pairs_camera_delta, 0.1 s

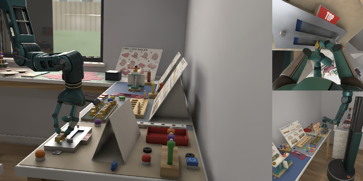R -250 139 944, -17 97 -19, -18 -22 -96, 26, tips 0 30 107, 13 7 154, -16 9 156. Base. Camera 372, 4 -98 -20

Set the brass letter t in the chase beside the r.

position x=+0 y=+4 z=+0 rotation rx=+0.0 ry=+0.0 rz=-0.1 grip=-15 thumb thumb_x=+0 thumb_y=+0 thumb_z=-1 index index_x=-13 index_y=-8 index_z=-7 middle middle_x=+13 middle_y=-7 middle_z=-6
